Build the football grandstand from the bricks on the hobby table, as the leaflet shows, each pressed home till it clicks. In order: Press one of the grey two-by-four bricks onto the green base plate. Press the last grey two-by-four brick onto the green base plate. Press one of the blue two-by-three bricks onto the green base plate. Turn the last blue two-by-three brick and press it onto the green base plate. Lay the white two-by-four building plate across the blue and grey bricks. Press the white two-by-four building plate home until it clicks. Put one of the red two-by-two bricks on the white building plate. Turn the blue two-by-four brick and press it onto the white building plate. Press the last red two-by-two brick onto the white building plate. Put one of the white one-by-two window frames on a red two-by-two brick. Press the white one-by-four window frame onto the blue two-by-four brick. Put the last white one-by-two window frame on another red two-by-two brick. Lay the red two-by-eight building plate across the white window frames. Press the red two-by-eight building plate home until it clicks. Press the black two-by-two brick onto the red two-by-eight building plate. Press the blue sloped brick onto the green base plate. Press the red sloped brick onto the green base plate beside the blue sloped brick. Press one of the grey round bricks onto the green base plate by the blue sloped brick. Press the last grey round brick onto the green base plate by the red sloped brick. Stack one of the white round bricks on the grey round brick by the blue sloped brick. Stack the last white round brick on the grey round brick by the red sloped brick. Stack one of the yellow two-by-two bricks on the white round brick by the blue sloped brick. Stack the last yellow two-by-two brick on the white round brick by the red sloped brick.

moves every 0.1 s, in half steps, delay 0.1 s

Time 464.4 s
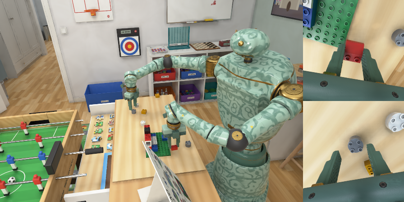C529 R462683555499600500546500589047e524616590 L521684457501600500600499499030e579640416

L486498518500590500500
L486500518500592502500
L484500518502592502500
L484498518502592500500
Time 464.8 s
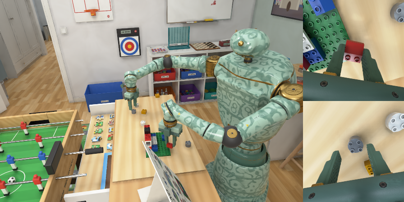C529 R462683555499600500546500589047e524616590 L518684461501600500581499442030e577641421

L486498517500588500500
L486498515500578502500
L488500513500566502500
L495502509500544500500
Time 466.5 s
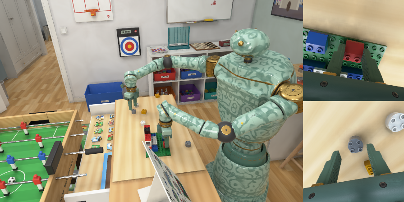C529 R462683555499600500546500589047e524616590 L513689466500600500506500400030e576643431

L502514498
L502520498
L502520498
L502520498
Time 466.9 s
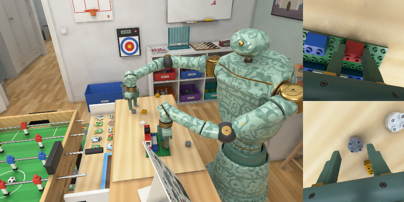C529 R462683555499600500546500589047e524616590 L513690466500600500506500400031e576644431

hold
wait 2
L502510498
L502502498500500498510
L502500500500500498508
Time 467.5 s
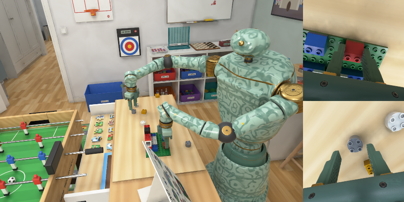C529 R462683555499600500546500589047e524616590 L513690466500600500506500400035e576644431

R502498502 L502494500
R502510504500502500500 L502478500500496500500
R502524504 L506462501500488500500e498490498
R502532502502502500500 L516450502500470500500e498488486
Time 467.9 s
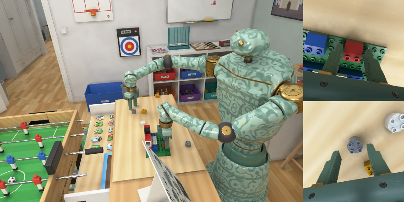C529 R462685556499600500547500588047e524617590 L513687466500600500508500400038e576643431

R502534502502502500500 L526446503500448500509
R502524502 L536464502500424500500
R502510500500500500460 L544486503500408500500
R502502500500500500460 L548496502500402500500
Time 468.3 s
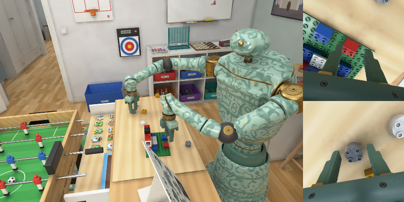C529 R462691556499600501548499588047e524619589 L518679467500600500544500410038e576640425

R500500500500500500460 L548498502500400498500
R500498500500500500490 L548500504500400498500e509482461
R500498500500500500490 L548502504500400498500e508482463
R502498500500500500490 L550500504500400500500e508476463
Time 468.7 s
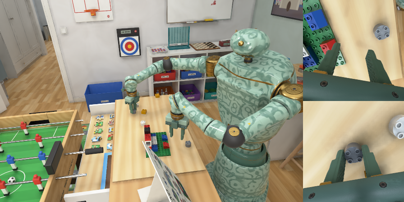C529 R462691556499600501548499588030e524619589 L530678468499600500596501473047e578636413

L550500504500402500500e508474467
L546506503500408498500
R500500500 L538516502500418498500
L528522501500440500500
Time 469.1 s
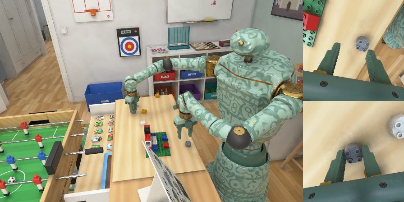C529 R462691556499600501548499588030e524619589 L539679468499600500594501535047e580632408

L518522500500462500500
L510516501502482498500
hold
L502500498500500500500
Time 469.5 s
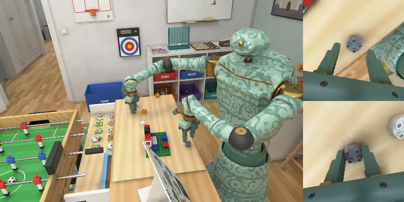C529 R462691556500600501548499588030e524619589 L543684469500600500577500564047e581632406

hold
L500498500
R502496498
R507482493500504500500
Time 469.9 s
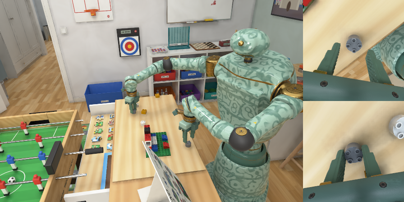C529 R462691556500600501548499588030e524619589 L543683468500600500577500563047e581631406

R512464485500508500500
R526446467500516500500
R540438448500524500500
R552456432498532500500
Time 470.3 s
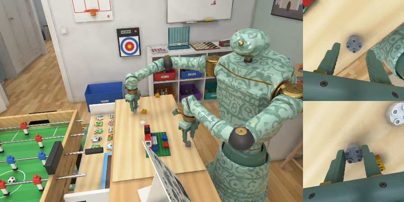C529 R465684552499600501553499584030e524616591 L543683468500600500577500563047e581631406

R558482420498538498500
R560496416500538498500
R560498414500538500500
R562498415498540500500
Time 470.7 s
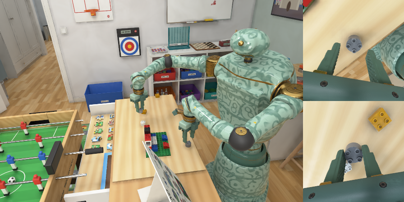C529 R476679535499600501574500567030e523615589 L543683468500600500577500563047e581631406

R562500417498540500500
R560500416498538500500
R560500416498538498500
R560498416498540498500
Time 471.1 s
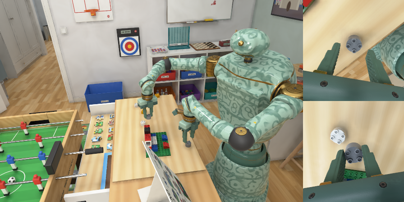C529 R491679514499600501592501539030e519618579 L543683468500600500577500563047e581631406

R560500418500540500500
R553500428500534500500
R543504441498528500500
R529520461498518500500
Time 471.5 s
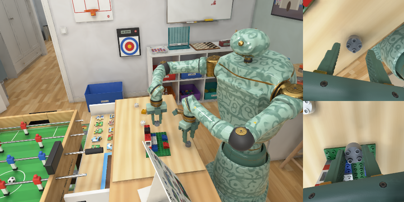C529 R503679497499600501599501513030e516621567 L543683468500600500577500563047e581631406

R516534480500510500500
R507536493
R502528498
R500514500
